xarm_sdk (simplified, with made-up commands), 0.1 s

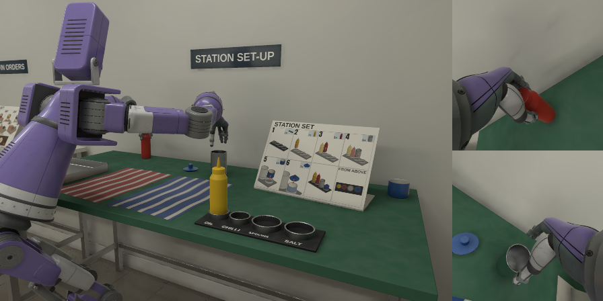R 673 -120 154, 0 0 -100, 97 26 0, 96, tips 15 -9 123, 24 103 125, 6 103 125, -10 40 66. L 641 424 123, 0 0 -100, -96 -27 0, 46, tips 15 -14 124, 24 -76 126, 6 -75 125, -10 -42 56. Base. Camera -369 -1133 402, 72 67 -19, 68 -73 0
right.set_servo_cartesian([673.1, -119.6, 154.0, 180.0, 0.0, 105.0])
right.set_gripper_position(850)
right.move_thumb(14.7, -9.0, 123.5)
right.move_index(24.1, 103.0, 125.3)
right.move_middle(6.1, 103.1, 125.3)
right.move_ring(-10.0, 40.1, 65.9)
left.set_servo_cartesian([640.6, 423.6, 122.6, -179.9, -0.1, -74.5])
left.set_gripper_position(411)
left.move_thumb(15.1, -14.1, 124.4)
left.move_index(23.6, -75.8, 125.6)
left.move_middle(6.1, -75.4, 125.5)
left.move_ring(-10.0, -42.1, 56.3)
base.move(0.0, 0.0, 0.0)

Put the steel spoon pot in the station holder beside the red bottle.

right.set_servo_cartesian([673.1, -119.6, 150.0, 180.0, -0.1, 105.0])
right.set_gripper_position(806)
right.move_thumb(14.7, -3.0, 124.5)
right.move_index(23.1, 103.0, 125.2)
right.move_middle(6.1, 102.1, 125.3)
right.move_ring(-10.0, 40.1, 65.8)
left.set_servo_cartesian([640.6, 423.7, 126.6, -179.9, -0.1, -74.5])
left.set_gripper_position(278)
left.move_thumb(16.2, -32.4, 121.5)
left.move_index(22.5, -66.5, 124.3)
left.move_middle(6.1, -66.5, 122.3)
left.move_ring(-9.9, -41.3, 56.8)
